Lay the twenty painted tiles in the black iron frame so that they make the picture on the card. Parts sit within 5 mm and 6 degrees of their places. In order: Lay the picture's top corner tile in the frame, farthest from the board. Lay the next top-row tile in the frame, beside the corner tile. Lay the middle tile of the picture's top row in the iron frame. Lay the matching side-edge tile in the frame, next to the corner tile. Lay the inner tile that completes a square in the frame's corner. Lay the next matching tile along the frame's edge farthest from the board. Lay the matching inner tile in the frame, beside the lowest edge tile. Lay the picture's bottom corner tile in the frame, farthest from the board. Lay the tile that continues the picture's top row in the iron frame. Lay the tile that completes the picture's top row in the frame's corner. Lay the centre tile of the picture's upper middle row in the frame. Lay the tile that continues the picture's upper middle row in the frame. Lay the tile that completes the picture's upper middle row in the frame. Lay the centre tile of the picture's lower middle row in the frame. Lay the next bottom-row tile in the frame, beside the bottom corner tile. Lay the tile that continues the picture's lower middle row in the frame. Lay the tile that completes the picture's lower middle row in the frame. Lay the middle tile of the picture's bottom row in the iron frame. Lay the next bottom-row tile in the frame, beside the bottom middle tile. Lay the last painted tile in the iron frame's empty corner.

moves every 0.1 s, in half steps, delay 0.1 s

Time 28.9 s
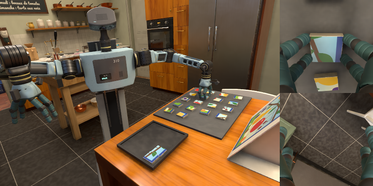C521 R399565381500600500600500493112t519434631i519566631m481566631r481434631e347528434 L609621525500600500428500430045t519531630i519469631m481470631r481530631e551552574

L476448472500488500500e500500500
L458462447500482500500e505502495
L436478417500470500500e512504488
L417488396500462500500e522502477
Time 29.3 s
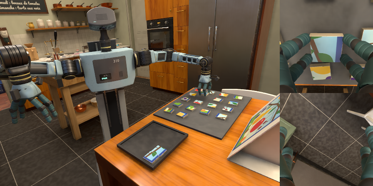C521 R399565382500600500600500493112t519434631i519566631m481566631r481434631e347528434 L606613522500600500432500427045t519531630i519469631m481470631r481530631e550551574

L403494381500456502500
L397496374500454502500
L393498372498452502500
L393500372498452502500e554488430
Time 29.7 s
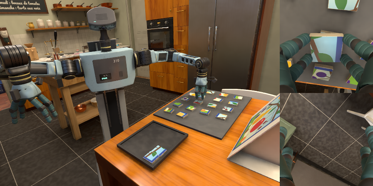C521 R399565381500600500600500493112t519434631i519566631m481566631r481434631e347528434 L593612504501600501450501414045t519530630i519469631m481470631r481530631e555551570

L393500372498452502500e558486416
L393500370498452502500e558484400
L393498370498452502500
L393498370498450500500
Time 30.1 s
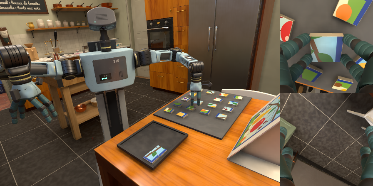C521 R399565381500600500600500493112t519434631i519566631m481566631r481434631e347528434 L577612483500600500474501403045t519530630i519469631m481470631r481530631e563549558

L393498372500450500500
L393498372500452502500
L391498369498452502500
L392498367498452502500
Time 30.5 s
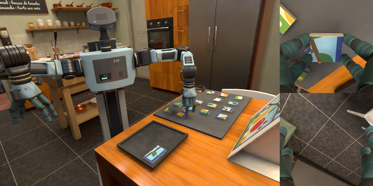C521 R399565381500600500600500493112t519434631i519566631m481566631r481434631e346528434 L561612463501600501500501400045t519530630i519469631m481470631r481530631e572544537

L391500369498452502500e488474334
L391500369498452502500
L393498370496452499500
L394498368496452499500
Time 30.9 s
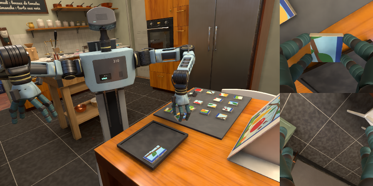C521 R399565381500600500600500493112t519434631i519566631m481566631r481434631e346528434 L544612442500600501526501404045t519530630i519469631m481470631r481530631e571540511

L394498368496452499500
L393500372498450502500
L405506386498450502500
L420514404498452502500
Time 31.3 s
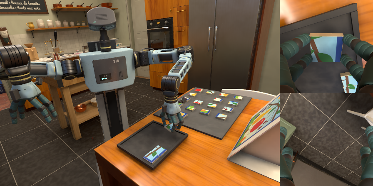C521 R399565381500600500600500493112t519434631i519566631m481566631r481434631e346528434 L528612421501600501551501414045t519530630i519469631m481470631r481530631e562539487

L442514430496462501500
L461512453496472499500
L478506474496482499500
hold
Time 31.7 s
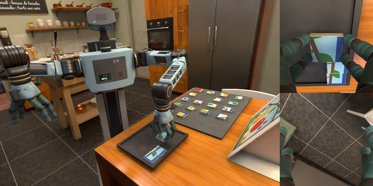C521 R398565381500600500600500493112t519434631i519566631m481566631r481434631e346528434 L517614408500600501569501427045t519530630i519469631m481470631r481530631e551542474

hold
hold
L502500502
hold
hold
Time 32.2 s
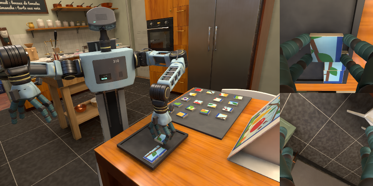C521 R398565381500600501600500493112t519434631i519566631m481566631r481434631e346528434 L516615406500600500572500430045t519530630i519469631m481470631r481530631e550542473

hold
hold
L503498505
hold
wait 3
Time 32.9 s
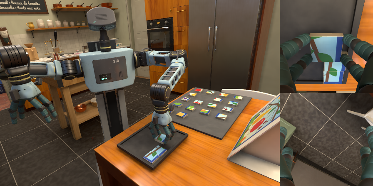C521 R398565381500600501600500493112t519434631i519566631m481566631r481434631e346528434 L516615406500600500572500430045t519530630i519469631m481470631r481530631e550542473

L502514500500502500500
L502528498500504502500
L502536498
L502534500500502500500
L500524500
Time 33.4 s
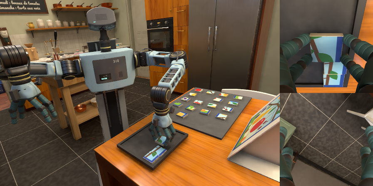C521 R398565381500600501600500493112t519434631i519566631m481566631r481434631e346528434 L516618406500600500571500429045t519530630i519469631m481470631r481530631e549544472

L500514502t500495499i500510498m500510498r500490498
L498506502498500498500t500498500i500503500m500503500r500497500e495494495
L499500504495500495500t500501500i500499500m500499500r500501500e498488498
L497492504486500488500t500503500i500497500m500497500r500503500e504484503
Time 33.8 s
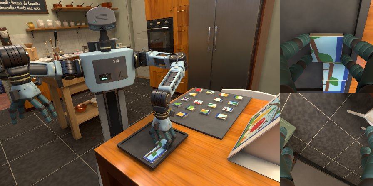C521 R398565381500600501600500493112t519434631i519566631m481566631r481434631e346528434 L516622405500600500570500429045t519531630i519469631m481469631r481531631e549545472

L499488504479500480500t500504500i500496500m500496500r500503500e505476505
L507488493480500483500e502482502
L517492482r500502500
L520496477r500502500
